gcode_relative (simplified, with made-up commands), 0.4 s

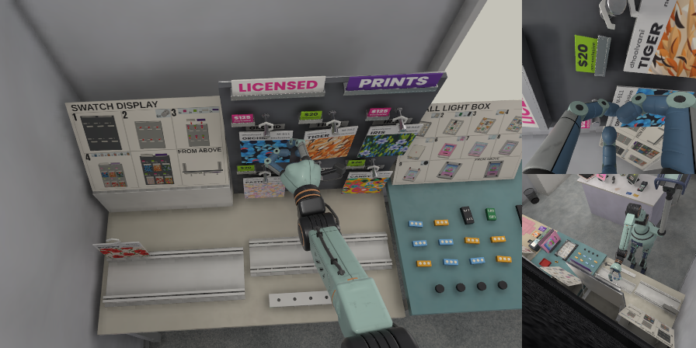R 722 100 485, 98 14 -15, -19 34 -92, 16, tips 0 9 132, 17 9 108, -17 10 107. Base. Camera 207 200 1425, 41 -2 -91, -5 -100 0

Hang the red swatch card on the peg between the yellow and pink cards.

G91 G1 X-64.4 Y53.8 Z-20.2 A4.4 B10.1 C7.6 S15.9
